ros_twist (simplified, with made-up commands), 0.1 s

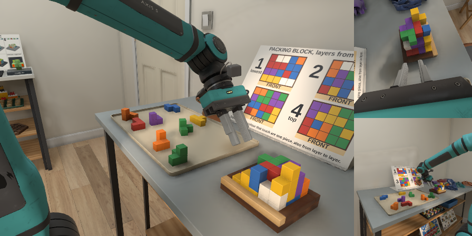R 441 -233 85, -17 -60 -78, -96 27 0, 27. Camera -19 -463 321, 68 64 -35, 68 -73 0

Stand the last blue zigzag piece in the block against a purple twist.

twist: {linear: {x: 0.148, y: 0.278, z: -0.030}, angular: {x: 1.07, y: -0.32, z: -0.05}}
gripper: {position: 0.027}
